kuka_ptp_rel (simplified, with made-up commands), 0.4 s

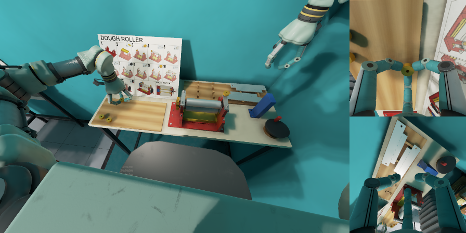R joints 117 29 -122 52 -96 111 -23, 623 -315 231, 0 0 -100, -100 -6 0, 36, tips 0 -26 147, 23 13 146, -23 13 147. L joints 84 62 -91 101 -126 102 40, 477 375 25, 0 0 -100, 84 54 0, 20, tips 0 19 132, 16 -10 132, -15 -8 132. Torso joints 307. Base. Camera 97 14 510, 56 10 -83, 18 -98 0

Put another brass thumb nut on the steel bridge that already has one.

R: PTP_REL {A1 -0.04, A2 -0.05, A3 -0.01, A4 -0.10, A5 0.01, A6 0.02, A7 -0.05}
R: GRIP(36.6)
L: PTP_REL {A1 6.19, A2 -7.83, A3 0.00, A4 6.74, A5 1.58, A6 5.96, A7 -6.47}
L: GRIP(5.6)
